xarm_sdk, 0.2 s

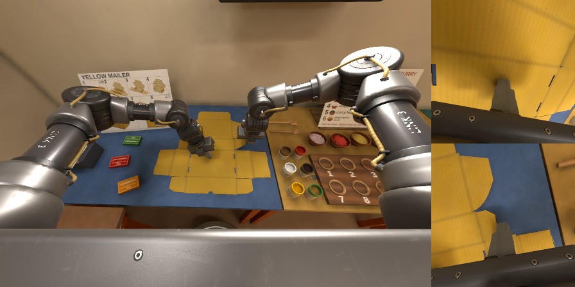R 549 -155 65, 34 -7 -94, -5 -100 5, 0. L 482 31 15, 0 -34 -94, -2 -94 34, 0. Base. Head 0 54. Camera 120 -1 627, 58 0 -81, 0 -100 0
right.set_servo_cartesian([548.8, -154.9, 64.9, 176.8, -20.2, -1.5])
right.set_gripper_position(0)
left.set_servo_cartesian([482.1, 30.9, 15.2, 159.9, -0.4, -1.3])
left.set_gripper_position(0)
base.move(0.0, 0.0, 0.0)
head.move(0.1, 54.5)

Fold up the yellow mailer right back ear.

right.set_servo_cartesian([549.9, -131.8, 70.6, 177.2, -20.0, -1.5])
right.set_gripper_position(1)
left.set_servo_cartesian([481.3, 31.7, 6.0, 160.1, 0.1, -1.3])
